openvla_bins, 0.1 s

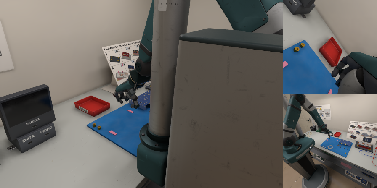R -59 50 782, 11 82 56, -79 -27 54, 29, tips 16 16 107, 16 77 108, 6 44 75. Base. Camera 478, 2 -90 -43

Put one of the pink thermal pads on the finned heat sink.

128 128 128 128 128 128 79 128 128 128 128 128 128 128 128 128 112 128 128
